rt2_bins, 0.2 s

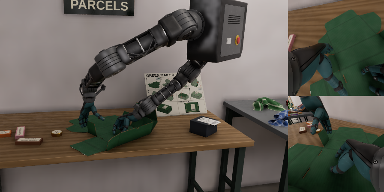R 407 225 17, 7 56 -82, 99 -12 0, 23, tips 16 19 125, 15 72 125, 6 43 75, -10 40 67. L 508 294 68, -44 -10 -89, -90 6 44, 96, tips 15 32 111, 21 -125 111, 4 -126 112, -13 -126 109. Base. Camera -553 1281 597, 58 -78 -25, -80 -60 3

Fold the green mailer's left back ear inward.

0 128 128 128 128 128 128 201 128 129 128 128 130 128 128 128 128 128 128 128 128 128 128 128 128 128 0 128 128 128 128 128 128 128 128 128 128 128 128 128 128 128
